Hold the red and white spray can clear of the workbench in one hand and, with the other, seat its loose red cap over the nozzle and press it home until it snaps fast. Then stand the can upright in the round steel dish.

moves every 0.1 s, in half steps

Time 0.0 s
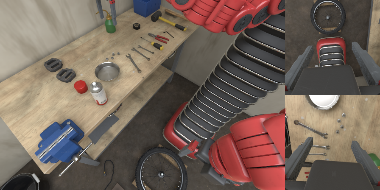C558 R461597418500600500422500563080e501530390 L541604258500600500422500563080e590539263

R504496501 L504498501
R502502494499502502500 L499498504501502502500
R497508487497504503500 L493496511503504505500
R489522470494508507500 L480494520506510510500
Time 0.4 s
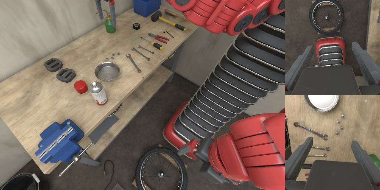C558 R460598417499600499423500564080e502531390 L540604259498600501423498564080e590540263

R479534455491510512500e504538478 L469494531508514517500
R469546438489514518500 L456494542513520522500
R461554428486518521500e515556459 L447492550516524527500e499516498
R458558418486522523500 L441490557517526529500
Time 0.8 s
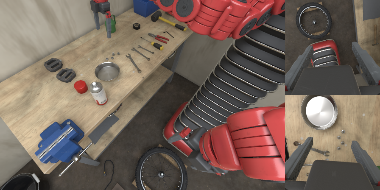C558 R453607405488599492430497571080e503538385 L531603267486598510434483573080e590542263

R458564416483524524500 L443490559516526531500
R464552434486522523500 L451490551515522529500
R475534456491514518500 L468490535511516522500
R484520473495508511500 L481492524507510514500
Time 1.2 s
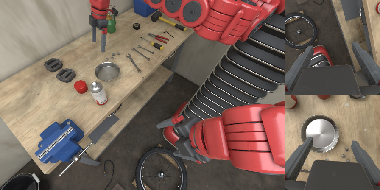C558 R447616394476596487439496579080e506544379 L522602275474594520446468578080e589546264

R490516475495506509500 L487494519505508512500
R490514477495506509500 L487494517503506511500
R492516475495506509500 L486494515504506509500e498512501
R493514473495506509500 L486490515504506509500e497498503
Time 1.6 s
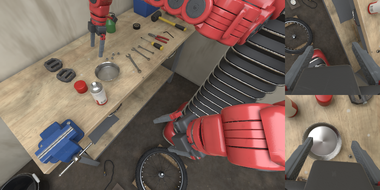C558 R444620389472595484442496581080e507544377 L519601278468592524453462580080e589550264

R484522467493512517500 L477488525506510516500
R477546448490518522500e565756559 L462486540509516527500e497528510
R470562434486524529500e580810573 L454484550512520534500e490558520
R466572394485518533500e592834572 L447484550513520537500e484578529
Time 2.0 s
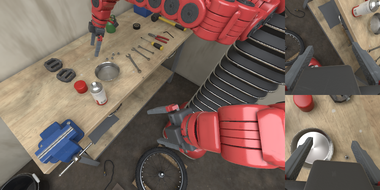C558 R437624401460591490465495593080e506549381 L511598285457584533468451581080e589553267

R464588296481498538500e594818550 L447480552512520539500e479580540
R481640215474484534500e598808522 L450484547510518540500e479580546
R507692166466476526500 L456486540508516539500e482574543
R528722164460474518500 L462490535507512535500e487558532
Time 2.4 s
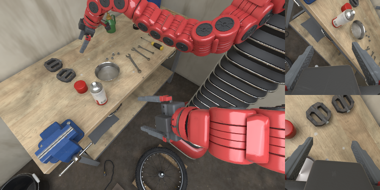C558 R422623394441581498475484595080e509572384 L502595293442569544491441580080e585567274

R544716214458480509500 L472492528505510528500e491542518
R540664304465488505500 L482494520503506519500e494530513
R523580415 L490492514503504513500e498520508
R501512490
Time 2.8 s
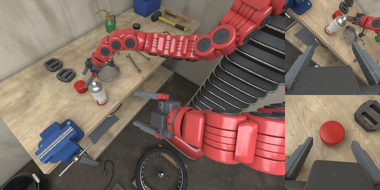C558 R426648363439577481469499595080e518598379 L498594297437561548501438579080e584573277

hold
R504500499
L504498499
hold
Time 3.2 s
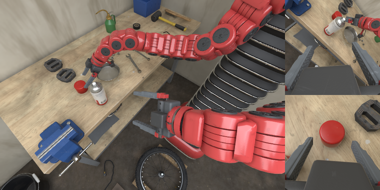C558 R426649362439577480468500595080e518599379 L498594297437560548501438579080e584574278

hold
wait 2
R506494502 L506496502
hold
L506496502
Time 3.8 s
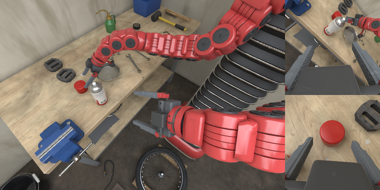C558 R426648363439577480468500595080e518599380 L498594297437560548501438579080e584574278

hold
hold
R497504497
R487516494
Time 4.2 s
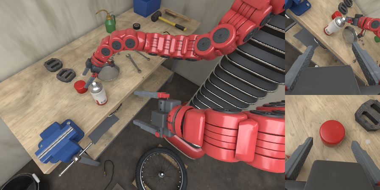C558 R426649362439577480468500595080e518599379 L498594297437561548501438579080e584574278

R476530489
R468538487
R468546487
R468540487
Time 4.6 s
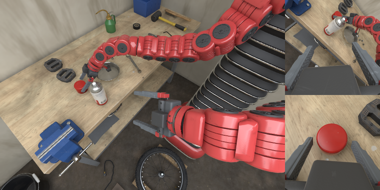C558 R419657360439577479468501595080e512598372 L498594297437561548501438579080e584574278

R478530490
R486514492
R499508498
hold
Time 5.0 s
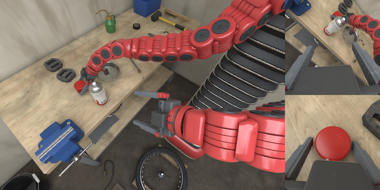C558 R417661359439577479468500595080e507596369 L498594297437561548501438579080e584574278

hold
R502496501500500500475
hold
hold
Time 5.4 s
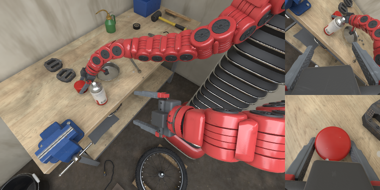C558 R417661359439577480468500595064e507596368 L498594297437561548501438579080e584574278

hold
R504496501
hold
hold
R504482501499500502491 L499496502499500504500
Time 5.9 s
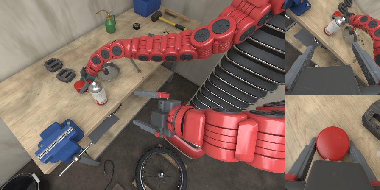C558 R417661359439577479468500595060e507596368 L498594297437560548501438579080e584574278

R504466499 L497498505500500508500
R505440495 L489498510500502515500
R511416490500496500500 L484498514501502521500
R519398482500492500500 L476498519501504527500
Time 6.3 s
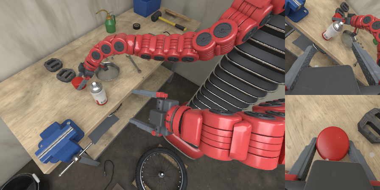C558 R418649358439576479467499594059e509595370 L495594299432554549508439579080e585577280

R528386474498486499504 L474500520501504533500
R535380464498482499500 L472502519499502535500
R540382459499480498500 L476508519498500537500
R544386458499478498500 L479512517496498536500
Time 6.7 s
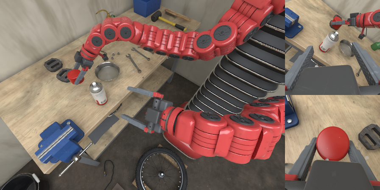C558 R424628351441576474458499591059e513588374 L490595303423538551523442578080e586585285

R548388453499476498500 L481516516495498536500
R555394449499474498500 L482522512493496535500
R563400442499470498500 L486526513491494535500
R575418437499466498500 L491532510489492534500
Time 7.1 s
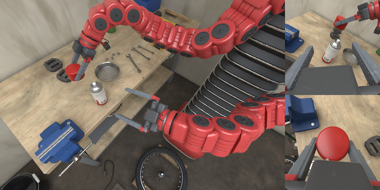C558 R434609341446576465444498583059e513580378 L486600305415523548533452582080e588595291

R585434430499462498500e505464512 L497538512487492532500
R592456425499458498500e507482512 L501542511485492531500
R597480425499456498500 L506548510482490528500
R595510430499458498500 L510550509480490528500
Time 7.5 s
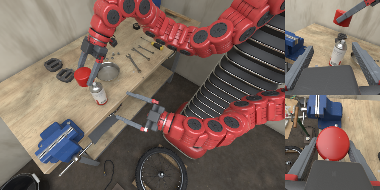C558 R450603328456576453425498566059e516576381 L486609306410511542536468587080e593606298

R593538438499460498500 L514552510477490525500
R585566446499464498500 L520556511475490522500
R577582452499468498500 L522554510473490522500
R569588460499474498500 L524548511476492519500
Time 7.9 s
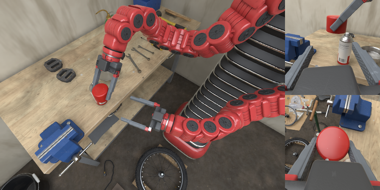C558 R465616318469577444412499548059e520585382 L489619308406503535535488593080e598616304

R558578468498478499500 L522544510477494515500
R544560476498484499500 L516528509482496512500
R529540485498488499500 L513518506487498509500
R517522492 L508508502
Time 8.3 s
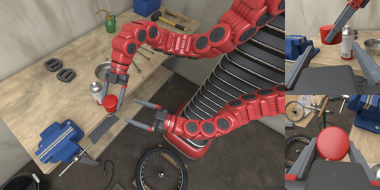C558 R472626313475576441408500539059e524595382 L491625310406500533533500594080e602621307

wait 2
R504496501
hold
L502498501
L493496502
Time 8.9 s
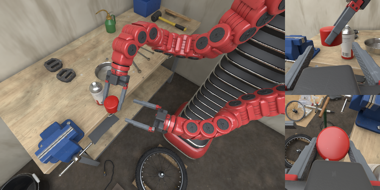C558 R472627313475576441408500539059e525596381 L491625310406500533533500594080e602621307

L480496505
L460494510499500502500
L444496516499500502500
L432498521499500502500
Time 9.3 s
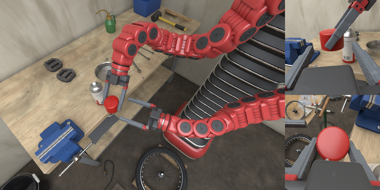C558 R472627313475576441408500539059e525596381 L484625312406498533533500594080e597619302

L430502521
L435502518
L446498515
R504496501 L461496512
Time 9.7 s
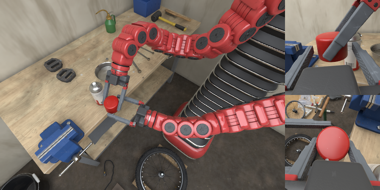C558 R472627313475576441408500539059e525596381 L472626315406497533533501594080e585614297

L477494508
L489494503
hold
hold
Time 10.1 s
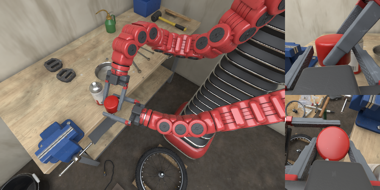C558 R472627313475576441408500539059e525596382 L469625316406498533533501594080e581612297

L504494501500498500475
hold
L504496501500500500500
hold
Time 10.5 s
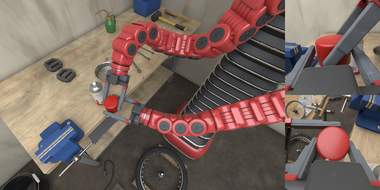C558 R472627313475576440408500539059e525596382 L469625317406498533533501595065e582612297

hold
hold
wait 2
R504496501500500500520 L505496497500500500490
hold
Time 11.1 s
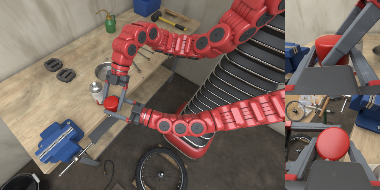C558 R472627313475576440408500539060e525596381 L469625316406498533533501594062e581612297

hold
L504496501500500500500
hold
hold
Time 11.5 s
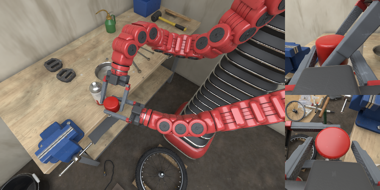C558 R472627313475576441408500539080e525596381 L469625316405498533533501595059e581611297

R503492503
R506482508 L504496501500500500504
R508464515
R508446523499502502500
